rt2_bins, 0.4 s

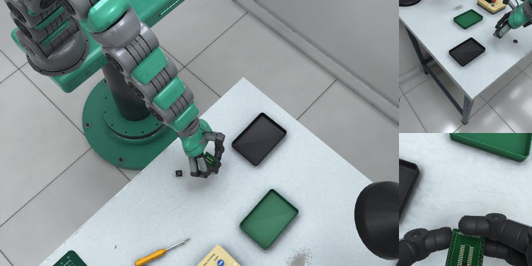R 643 -164 908, 53 7 -84, 35 -93 14, 12, tips 0 -18 130, 12 3 129, -12 19 131. L 444 191 1142, 57 -52 -63, -67 -74 0, 126, tips 0 75 145, 12 -74 147, -12 -74 147. Camera 884 -450 1963, -29 28 -92, 71 70 -1

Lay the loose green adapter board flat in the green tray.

0 202 131 127 127 128 141 255 128 128 128 128 128 128 128 128 128 128 128 128 128 128 128 0 128 128 128 128 128 128 128 128 128
